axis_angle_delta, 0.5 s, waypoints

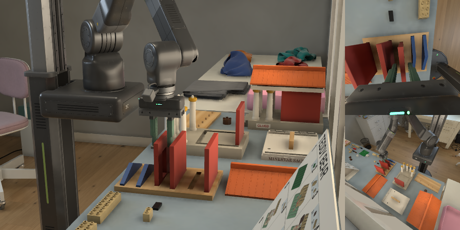R 395 -392 115, 0 0 -100, -100 -2 0, 29. Base. Camera 757 -1552 521, -27 93 -27, 96 27 -1

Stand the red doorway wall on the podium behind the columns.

position: 0.0 0.0 -0.1; gripper: 0.0
base: 0.0 0.0 0.0
